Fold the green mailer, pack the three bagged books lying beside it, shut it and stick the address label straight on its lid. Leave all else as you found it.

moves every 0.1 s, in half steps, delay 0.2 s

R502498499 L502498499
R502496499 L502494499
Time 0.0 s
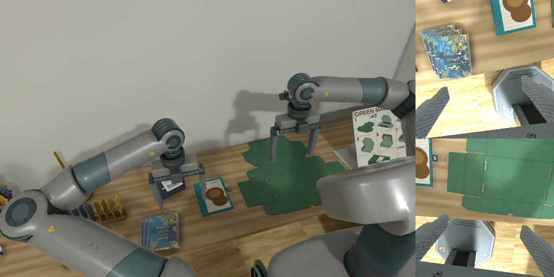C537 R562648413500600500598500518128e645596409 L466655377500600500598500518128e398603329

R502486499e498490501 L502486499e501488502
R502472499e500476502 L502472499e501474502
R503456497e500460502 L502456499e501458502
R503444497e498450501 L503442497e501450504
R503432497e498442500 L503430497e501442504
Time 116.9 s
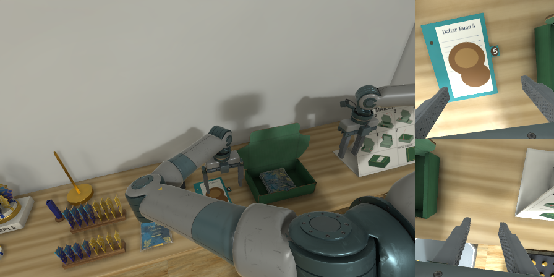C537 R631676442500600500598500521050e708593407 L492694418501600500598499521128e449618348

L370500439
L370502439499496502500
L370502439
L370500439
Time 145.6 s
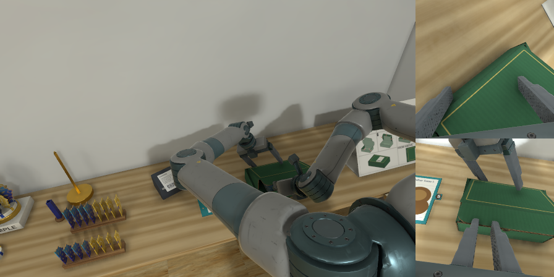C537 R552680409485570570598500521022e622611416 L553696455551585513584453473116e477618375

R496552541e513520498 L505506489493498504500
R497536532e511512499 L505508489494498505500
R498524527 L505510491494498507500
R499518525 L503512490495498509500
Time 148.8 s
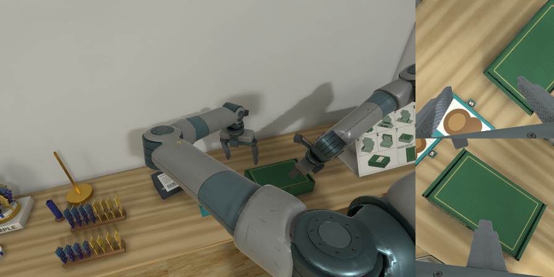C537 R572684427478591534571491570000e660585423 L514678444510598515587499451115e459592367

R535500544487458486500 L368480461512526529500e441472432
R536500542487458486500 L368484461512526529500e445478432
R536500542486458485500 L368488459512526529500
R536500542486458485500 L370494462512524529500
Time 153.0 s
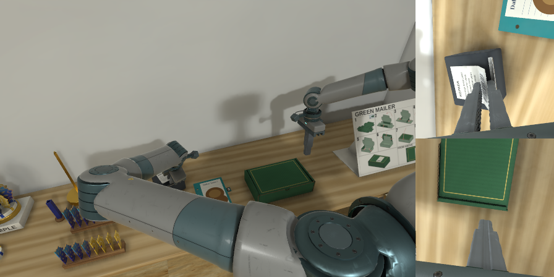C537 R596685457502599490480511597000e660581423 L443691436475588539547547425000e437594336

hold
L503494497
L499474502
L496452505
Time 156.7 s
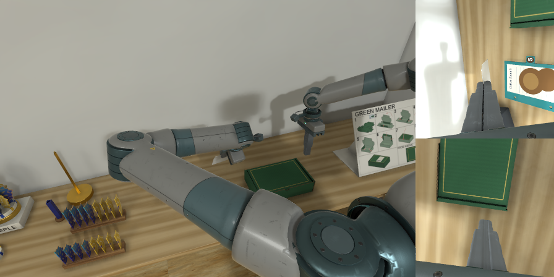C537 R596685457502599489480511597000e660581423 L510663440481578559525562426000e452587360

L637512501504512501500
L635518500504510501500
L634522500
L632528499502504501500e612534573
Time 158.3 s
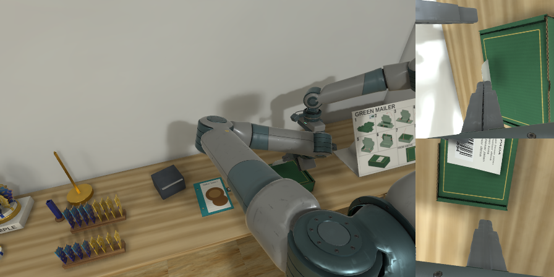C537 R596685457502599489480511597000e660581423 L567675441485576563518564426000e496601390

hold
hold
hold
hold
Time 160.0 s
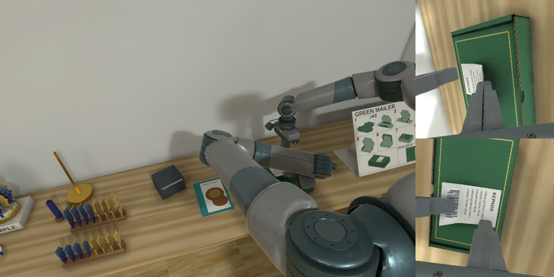C537 R566691451502599489477511597000e633588422 L568693434485576563518565426000e498613388

R497540495
R501524496
hold
hold
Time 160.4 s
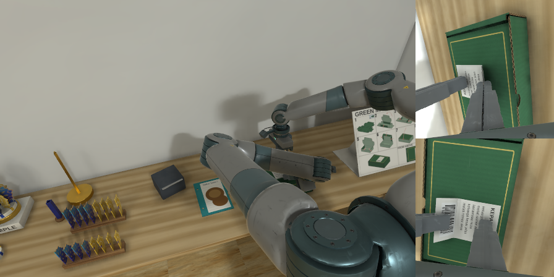C537 R564698450502599490477510597000e631593422 L568695434485576563518565426000e498614388

L501496498500500500514
hold
hold
hold
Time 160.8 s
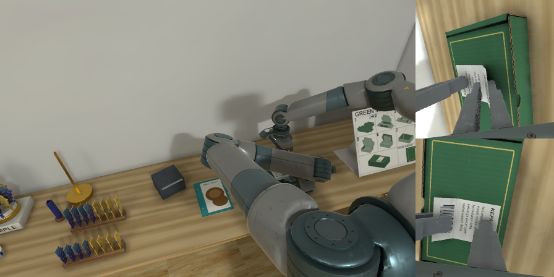C537 R564698450502600490477510597000e631593422 L568695434485576563518565426014e499614388

L502496494
L504496487
L505494476
L509490461
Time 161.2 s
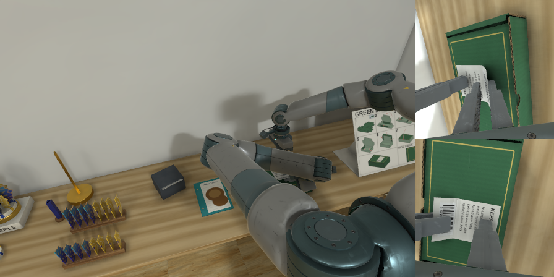C537 R564698450502600490477510597000e631593422 L568694433485576563518565426014e499614388

L506482450
L487464438498500499500
L462444430494502498500e447462490
R502510501 L425440457488500497500
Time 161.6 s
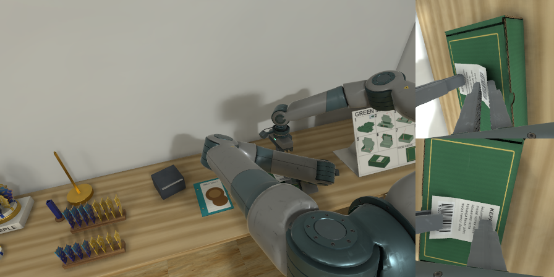C537 R564697450502599490477510597000e631593422 L568691425485576563518565426014e498615387

R502506501 L402450479478500496500
R502494499506500502500e501486502 L390458499473500494500
R504482495510500503500 L388462506469500493500
R507476483516500503500 L387462508467500492500
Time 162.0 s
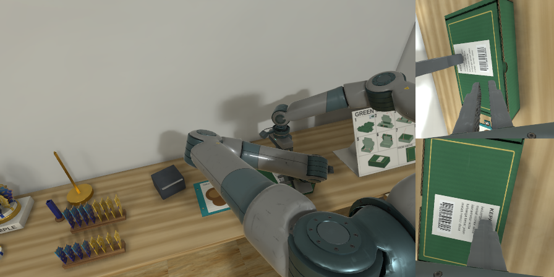C537 R564697450502600490477510597000e631592422 L554683421487582555519557420014e482605382

R510476465516500503500 L389460509467498490500
R514482454515500505500 L389460507467498490500
R513490450513500504500 L391460508469500491500e424438438
R511494464 L389462509469500493500
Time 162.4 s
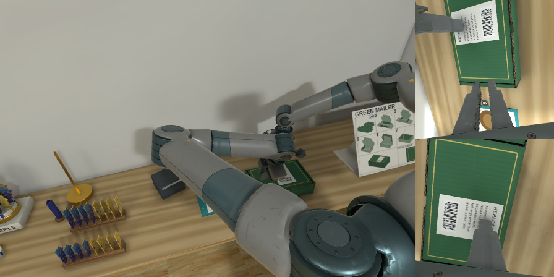C537 R565694446500600500477501597000e635584423 L535677423491592539522540411014e464593371

L395464511469500493500
L427474508
L463484504488500497500
hold
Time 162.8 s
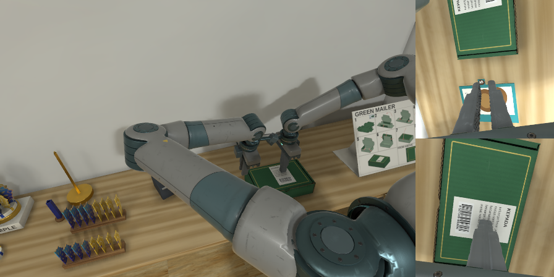C537 R566694441499600503477497597000e637581423 L517672425495597522523523405014e454585362

R503498497
hold
hold
hold
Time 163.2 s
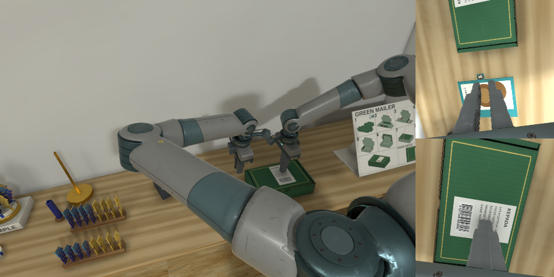C537 R566694441499600503477497597000e638581423 L516671425495598520523521405014e453585362

hold
L503500497
hold
hold
L502498499
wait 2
R501508498500502500539
R498518499500504500500
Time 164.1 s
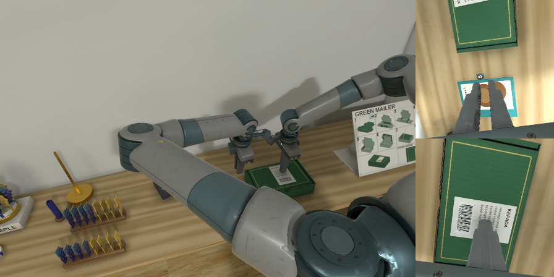C537 R566694441499600503477497597000e637581423 L516672425495598520523521405014e453585362

R496530499498504499500
R498532499
R501524498502500501500e488518499
R502510499506500502500e496502499
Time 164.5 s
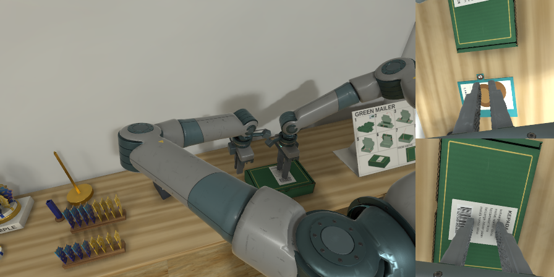C537 R565698441500600502479498598038e636585423 L516672425495598520523521405014e453585362

R502500499504500501500e496498501
R504488495500500500500e500494500
R507486475498500499500e508488500
R511490455e510488501
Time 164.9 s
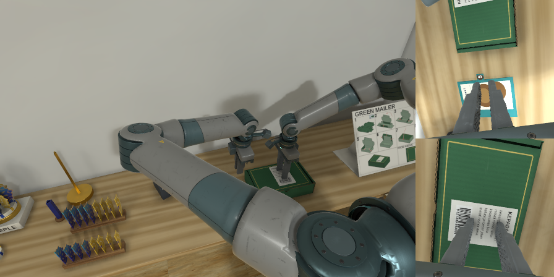C537 R565698441499600503478496598039e636584423 L516672425495598520523521405014e453585362

R513504456498500499500e502500501
R508520471496500499500
R505520489500500500500
R501514498506500502500e504520501
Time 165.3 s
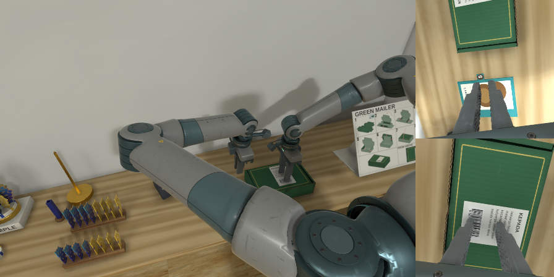C537 R567698435500600503478497598039e637582423 L516671425495598521523521405014e453585362

R502512499
hold
hold
hold
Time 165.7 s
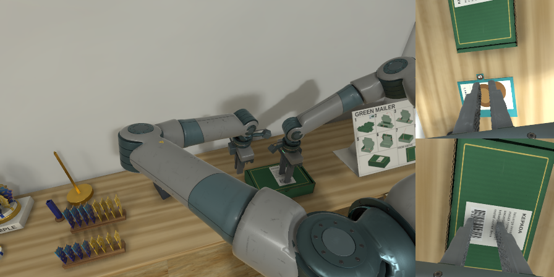C537 R567698435499600505479495598039e638583423 L516672425495598520523521405014e453585362

R504468499500500500500 L502498501500500500536
R515428500
R541400508504500501500e554430501
R575404514508500502500e582422499
R605424518512500503500e604430495 L504496495
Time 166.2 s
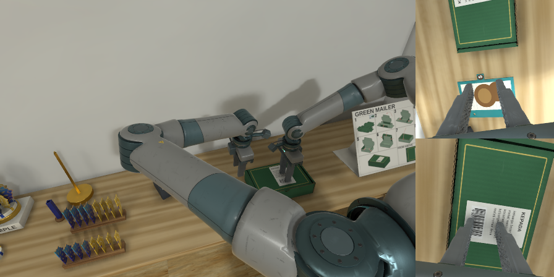C537 R568692436499600504479496598039e642577423 L516672425495598520523521405050e453585362

R620442523512500503500e617446491
R628452527513500504500e631474487
R628456527514500502500e639488481
R628458527514500502500
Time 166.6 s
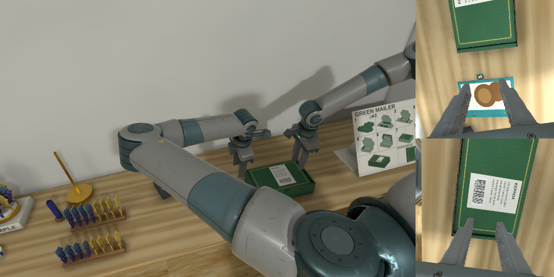C537 R584679439497599511479489597039e661567422 L516671425495598520523521405050e453585362

R622458525514500502500
R587470517
R546484507
R515494500
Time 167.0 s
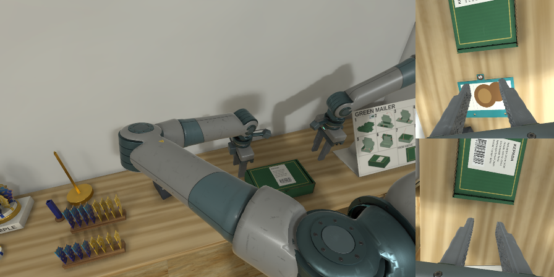C537 R607672444495598520479480596039e683564417 L516671425495598520523521405050e453585362

hold
hold
hold
hold
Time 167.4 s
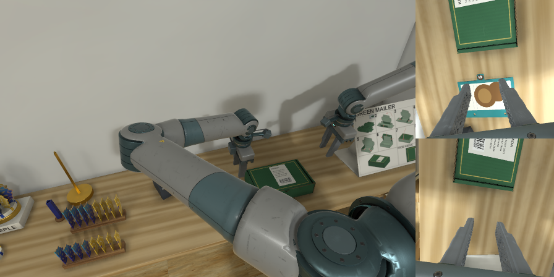C537 R609671445495598520479479596039e685564416 L516672425495598520523521405050e453585362

hold
L501496496
hold
hold
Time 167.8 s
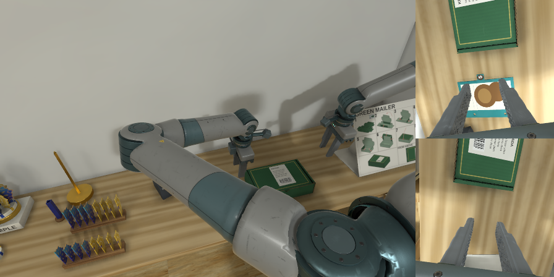C537 R609671445495598520479479596039e685564416 L516671425495598520523521405050e453585362

hold
R501498496
hold
hold
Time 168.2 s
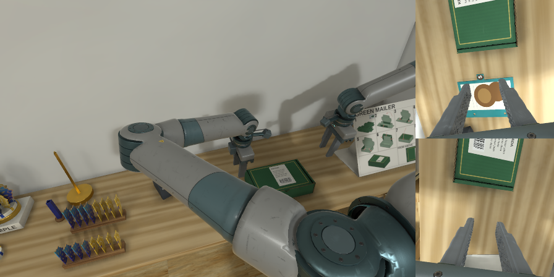C537 R609671445496598520479480596039e685564416 L516671425495598520523521405050e453585362

hold
hold
hold
hold
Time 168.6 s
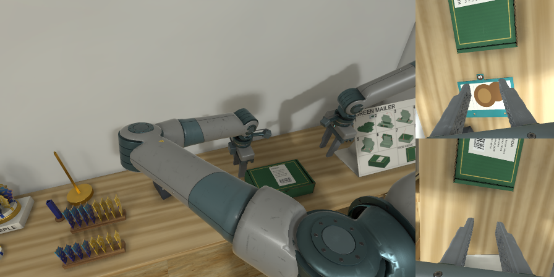C537 R609671445496598520479480596039e685564416 L516671425495598520523521405050e453585362

done
